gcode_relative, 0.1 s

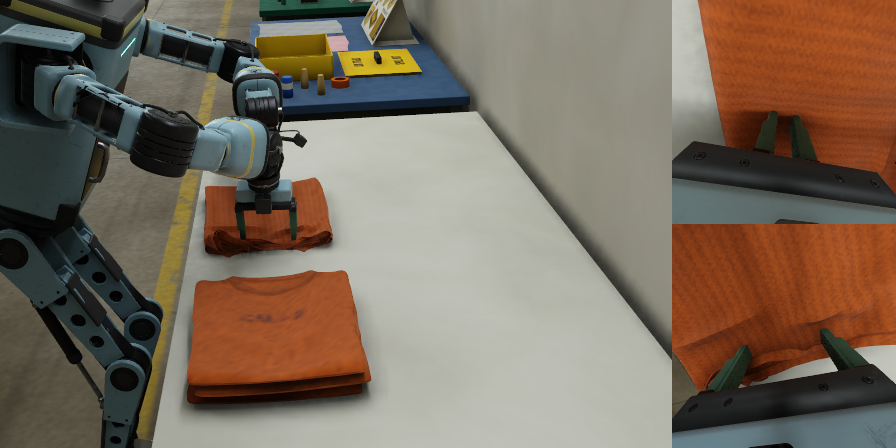R 433 -194 823, 1 14 -99, 100 -6 0, 96. L 425 14 821, 0 -1 -100, -6 -100 1, 19. Base. Camera 532 -1828 1584, 3 91 -41, 100 -4 -3

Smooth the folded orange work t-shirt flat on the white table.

T1 G91 G1 X1.0 Y-7.2 Z-0.2
T2 G91 G1 X0.0 Y0.0 Z0.0 A0.0 B0.0 C0.0 S18.8
